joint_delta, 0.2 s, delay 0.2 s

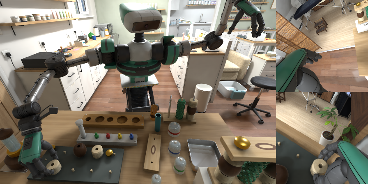R joints 89 71 -90 74 103 -44 7, 607 -435 48, 2 30 -95, 100 -8 -1, 37, tips 15 21 124, 23 73 125, 6 73 125, -10 40 64, -22 39 58. L joints 162 84 -94 102 88 -116 30, 342 448 431, 0 0 -100, -95 -30 0, 96, tips 15 12 123, 21 -106 124, 4 -106 125, -13 -107 122, -28 -104 102. Torso joints 237. Base. Camera 949 -157 530, -85 13 -51, 17 99 -2

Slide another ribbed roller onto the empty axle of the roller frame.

R537519517545464453550484t502525493i499486497m499486496r500500497l501501496 L500501500500500500500500 B500500500
